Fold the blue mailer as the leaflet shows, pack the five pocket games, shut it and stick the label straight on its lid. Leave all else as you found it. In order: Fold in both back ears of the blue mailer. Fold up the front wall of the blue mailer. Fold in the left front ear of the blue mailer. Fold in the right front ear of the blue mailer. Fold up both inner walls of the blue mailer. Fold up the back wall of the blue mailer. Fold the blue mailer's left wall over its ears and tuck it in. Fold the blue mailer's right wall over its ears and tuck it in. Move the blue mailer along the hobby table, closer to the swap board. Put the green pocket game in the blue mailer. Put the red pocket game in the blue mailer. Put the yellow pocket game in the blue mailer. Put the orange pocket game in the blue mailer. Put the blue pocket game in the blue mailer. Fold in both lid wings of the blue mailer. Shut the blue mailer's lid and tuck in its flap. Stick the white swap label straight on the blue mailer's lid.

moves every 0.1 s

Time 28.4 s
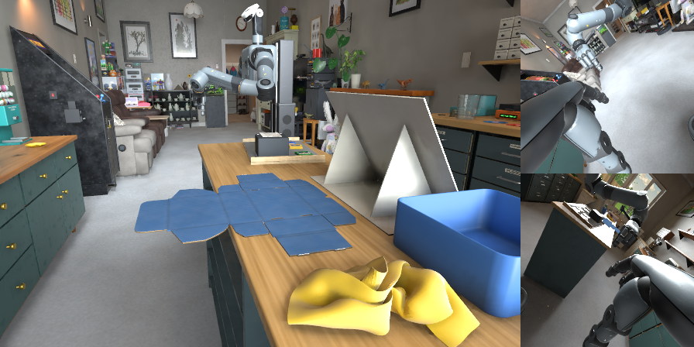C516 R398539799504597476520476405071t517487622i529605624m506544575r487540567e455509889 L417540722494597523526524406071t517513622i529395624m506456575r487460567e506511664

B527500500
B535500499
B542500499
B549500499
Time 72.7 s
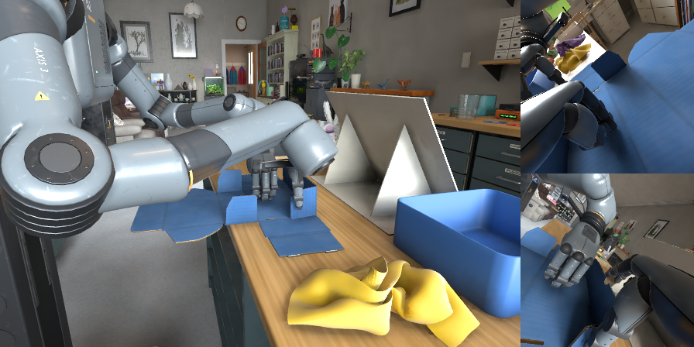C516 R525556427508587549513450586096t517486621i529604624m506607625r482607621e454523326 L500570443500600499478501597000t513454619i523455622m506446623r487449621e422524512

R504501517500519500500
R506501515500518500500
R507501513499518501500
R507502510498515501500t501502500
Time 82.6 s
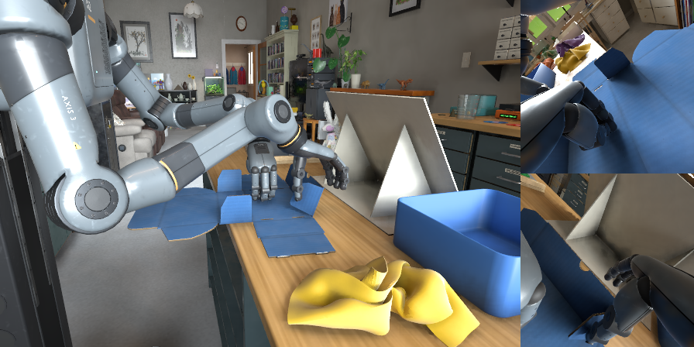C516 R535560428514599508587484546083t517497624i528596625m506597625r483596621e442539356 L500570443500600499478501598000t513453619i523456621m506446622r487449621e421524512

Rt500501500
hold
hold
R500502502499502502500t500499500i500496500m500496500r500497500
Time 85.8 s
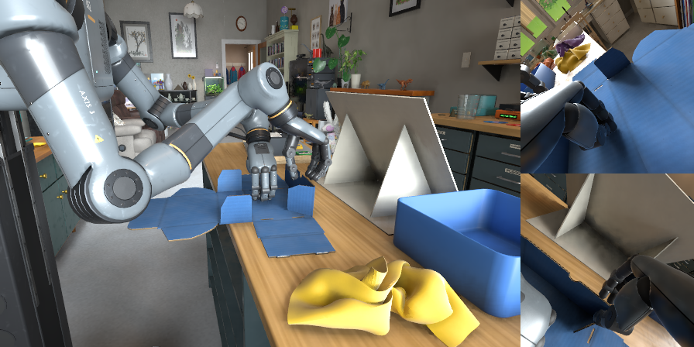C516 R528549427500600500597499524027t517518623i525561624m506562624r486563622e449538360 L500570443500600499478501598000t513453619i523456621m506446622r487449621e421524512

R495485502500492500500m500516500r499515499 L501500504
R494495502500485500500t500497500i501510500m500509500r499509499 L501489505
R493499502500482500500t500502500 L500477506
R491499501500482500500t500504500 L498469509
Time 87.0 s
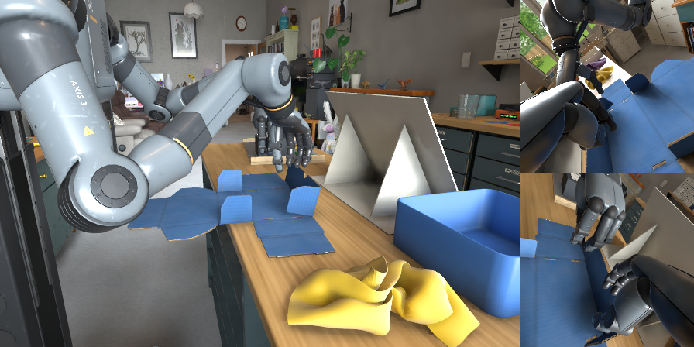C516 R517545430500600500552500585042t517517623i526576624m506575624r485576621e453534347 L505543458504598479480521596000t513453619i523456622m506445623r487449621e420517520

R491503502501482500500 L512493514489501498500
R491504503500482500500 L512495513489501498500
R490506503500482500500 L513495513488501498500
R490508504500482501500 L515495514488501498500
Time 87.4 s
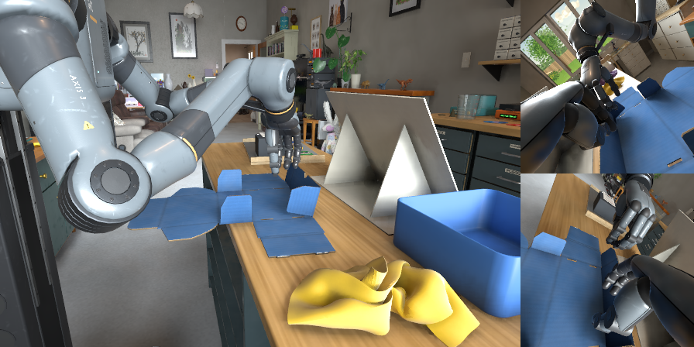C516 R513547431501600500530499595042t517517623i526576624m506575624r485576621e455532344 L510541463506593464483536592000t513453619i523456622m506445623r487449621e421518519

R490510504500482501500 L519496515489501498500
R489511504500482500500 L524498515490501498500
R489513505500482500500 L528501512493501498500
R489514505500482500500 L530503509496500499500
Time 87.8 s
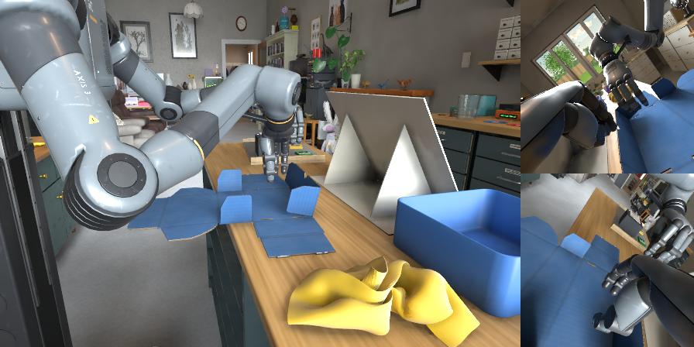C516 R508553433500600500499500600042t517517623i526576624m506575624r485576621e458531343 L522540469508586450486551585000t513452619i523456622m506445623r487449621e429517515

R489514505500482500500 L532505507498500499500
R490514504500483500500 L530505506
R494508503500490500500 L518503503
R498503501
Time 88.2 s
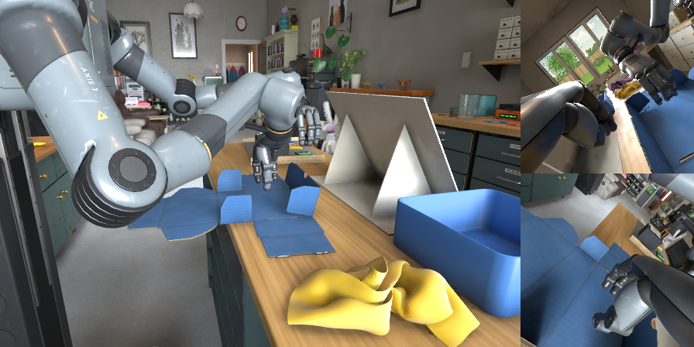C516 R505557434500600500480500598042t517517623i526576624m506575624r485576621e460530343 L532542471508585449486552584000t513452619i523456622m506445623r487449621e441512511

L499500500
hold
hold
R500500500
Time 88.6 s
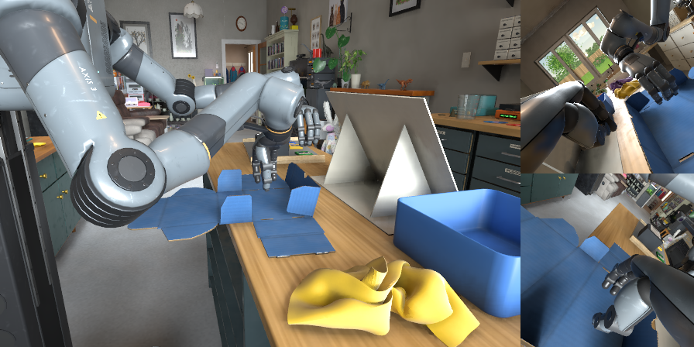C516 R504557435500600500480500598042t517517623i526576624m506575624r485576621e460530343 L532542471509586449486552585000t513452619i523456622m506445623r487449621e441512511

L501501501
hold
hold
hold
R500504500t499505500i500496500m500496500r500495500 L501502501t507481490i499510495m500505497r500496501
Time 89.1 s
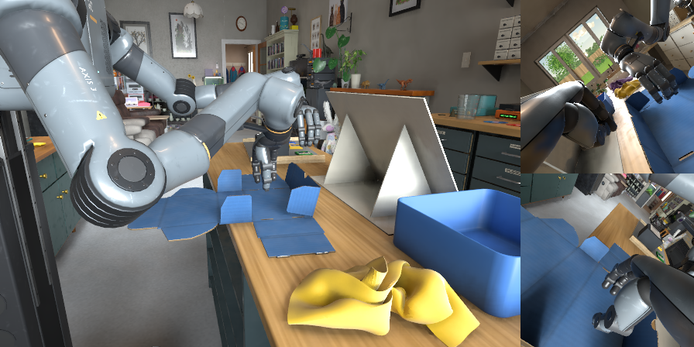C516 R504557435500600500480500598042t517517623i526576624m506575624r485576621e460530343 L532542471509586449486552585000t513452619i523456622m506445623r487449621e441512511

R500508500 L501504501t503506503i501486504m500488502r499485503
R500509500t500504500m500496500 L500505501t503538506i503463505m500468502r497465502
R500509500t500504500i500497500m500496500r500496500 L500507500t503549505i504453502m500464502r497465500
R499510500i500497500m500496500r500496500 L500509500t502543502
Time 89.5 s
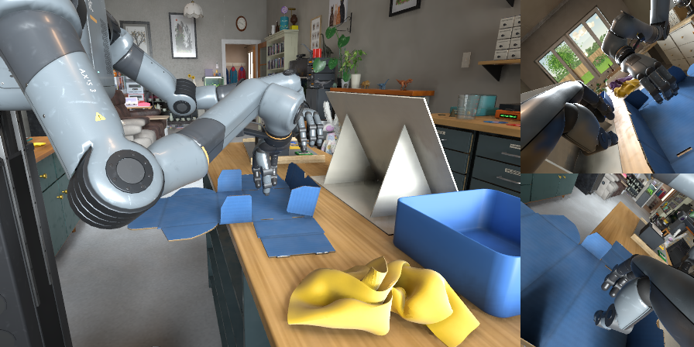C516 R504560435500600500480500598034t517522623i526572624m506571624r485571621e459530343 L532544471508586449486552585026t515471624i525432627m506425626r485425624e441512510

R499510500t500503500i500497500m500496500r500496500 L500511500i502480498m500485499r499487498
R500510500t500504500i500497500m500496500r500496500 L500513500t501508499m500493499r499492498
R500510500t500504500i500497500m500496500r500496500 L500515500
R500510500t500504500i500497500m500496500r500496500 L500515500
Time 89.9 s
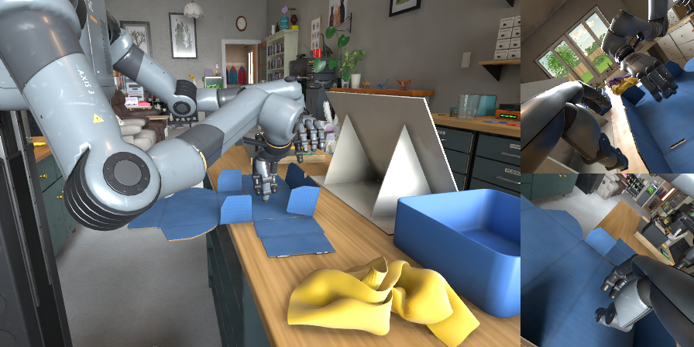C516 R504566435500600500480500598024t517526623i525568624m506566624r486565621e458531343 L532550471508586449486552585083t517503624i528404625m506404625r483404621e442513509

R500510500t500504500i500497500m500496500r500496500 L500514500
R500510500t500504500i500497500m500496500r500496500 L500512500
R500510500t500504500i500497500m500496500r500496500 L499510500
R500510500t500504500i500497500m500496500r500496500 L495506499
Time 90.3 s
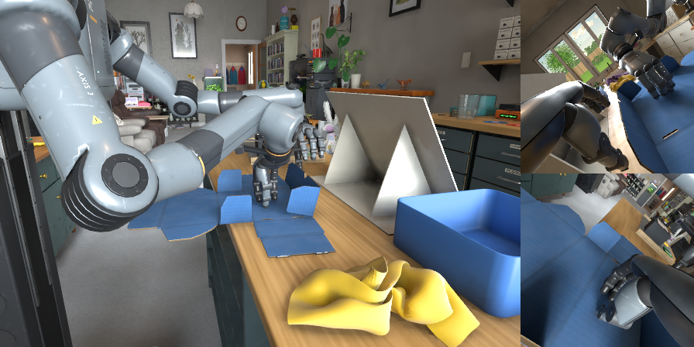C516 R504569435500600500480500598016t517530624i525564624m506561624r486560621e457531343 L532555471508586449486552585084t517503624i528403625m506404625r483403621e443513507

R500513500t500504500i500497500m500496500r500496500 L491504500
R499514500t500504500i500497500m500496500r500495500 L489502500
Rt500505500i500497500m500496500r500495500 L488502500
R500514500i500497500m500496500r500495500 L490502500500499501500
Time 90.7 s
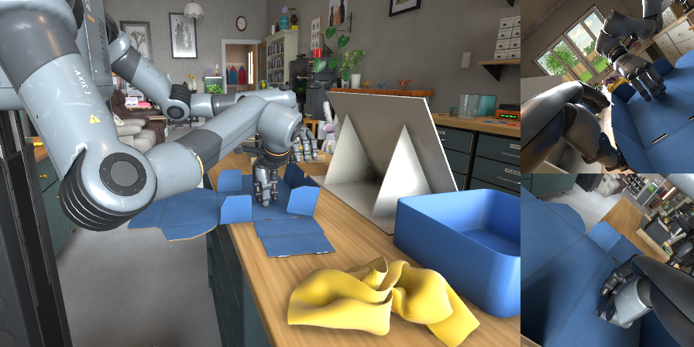C516 R504569435501600499480501598011t517531624i525561624m506556624r487555621e457531344 L526556470509586449486551585084t517503624i528403625m506404625r483403621e437517509

Rt500506500i500497501m500496501 L492502500499498501500
Rt500507499i500496500m500496500 L489501499499497501500
Rt500508499i500495500 L486502497500495500500
Rt500509499i499494499 L487502495500490500500
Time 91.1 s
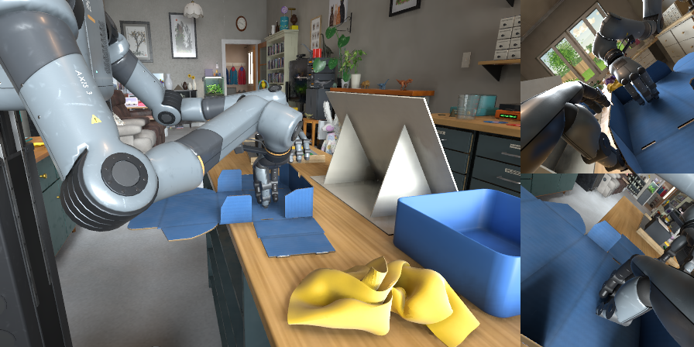C516 R504569434501600499480501598005t517532624i524557625m506551625r487552621e458531344 L521556470511586450482551584084t516503624i528403625m506404625r483403621e428521511

Ri500495500 L490502492499486501500
Rt499509499i500496500 L494502490499484501500e466512503
Rt500514496i500496499m500498499 L497502489500483501500t502500500
Rt503530488i499488494m500494496 L500502490500485500500
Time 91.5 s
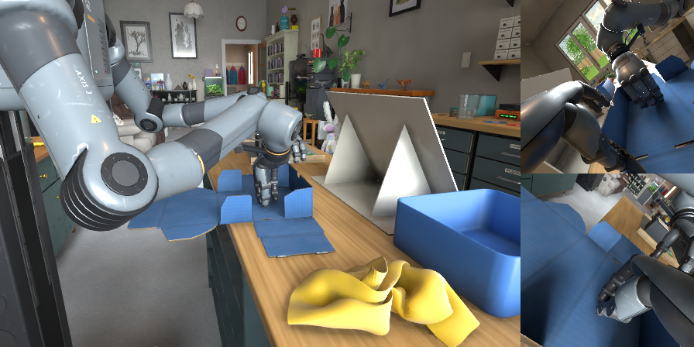C516 R504569434501600499480501598001t517533625i524551624m506551624r487552621e458531344 L518556465522586454463551578084t515504624i528403625m506404625r483403621e414526512

Rt506543478i498481490m500490495 L503501492499488500500t503499500
Rt506545475i499482490m500491495 L504502493499489500500
Rt507540477 L504502494500489500500
Rt507538478 L505502495500490500500t502498500
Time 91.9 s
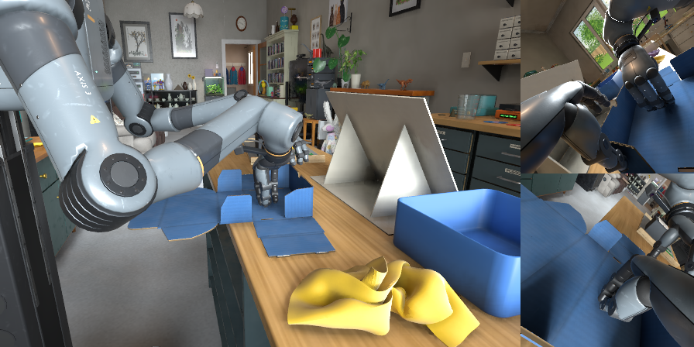C516 R504569434501600499480501598000t516541623i524548623m506547622r487552621e457531343 L518556462529586458451551571084t517504623i528403625m506404625r483403621e407529510

L506502496499490500500
L506502496499489500500
L505503496500489501500
L506502496500490501500
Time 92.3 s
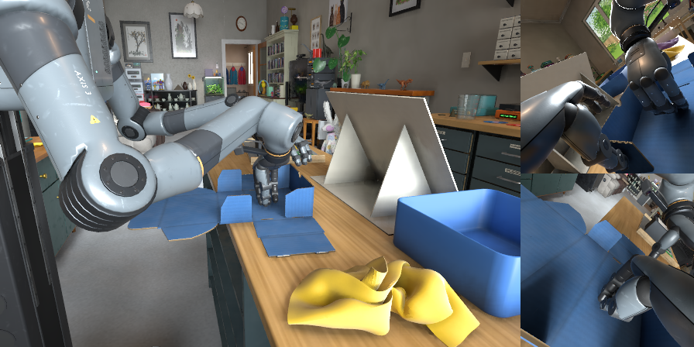C516 R504569434501600500480501598000t515542622i524549623m506547622r487552621e457531343 L520556460536586464439551561084t518503623i528403625m506404625r483403621e403532507

L506502497500490501500
L506503497501490501500
L507503497501489501500t500498501
L508503497502486502500
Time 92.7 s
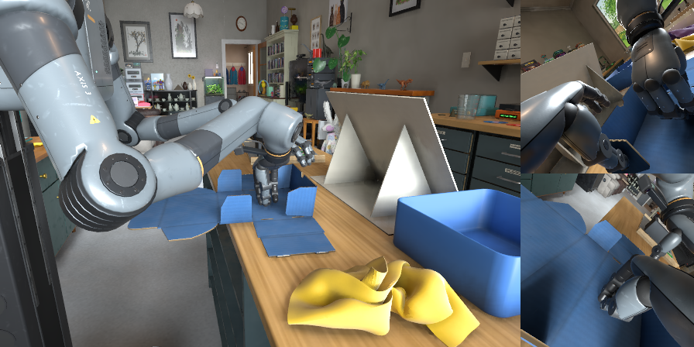C516 R504569434501600500480501598000t515542622i524549623m506547623r487552621e457531343 L522556459540587470430550551083t518503623i528403625m506404625r483403621e401535501

L509504497502484503500
L508504498502486504500
L507504500503489505500
L507504501503491506500t500499500e506504483
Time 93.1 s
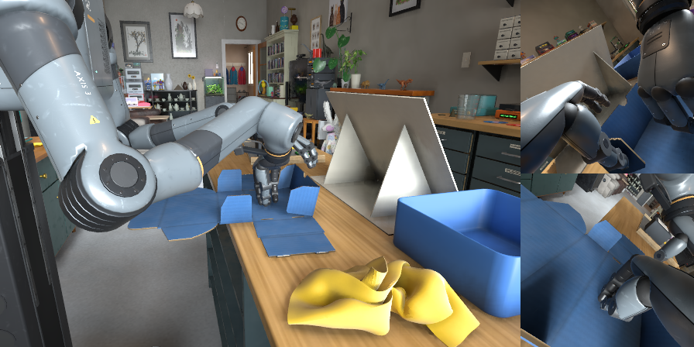C516 R504569434501600500480500598000t515543622i524549623m506548623r487552621e457531343 L524556459540590481418544537083t517502624i528403625m506404625r483403621e401540488

L506505501502492506500e508501493
L506505501503493507500e509499500
L506505501503493507500t501500500e512498503
L507505502503493508500t501500500e512498500
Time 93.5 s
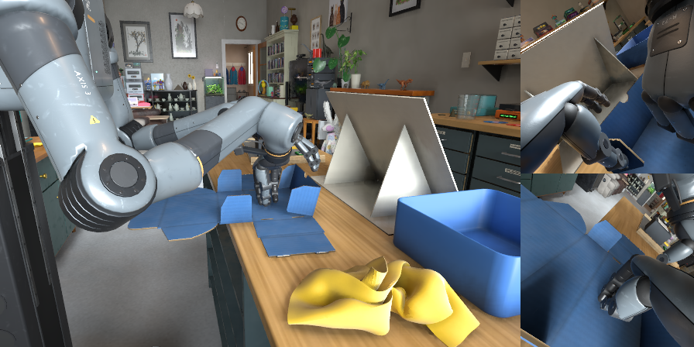C516 R504569434501600500480500598000t515543622i524549623m506548623r487552621e457531343 L526558459533594489411534529083t517502624i528403625m506404625r483403621e405539487

L506505502502493508500e513498500
L506504502502493508500t499500500e513497504
L505505503502493508500e513497503
L505504503501493508500e514496504
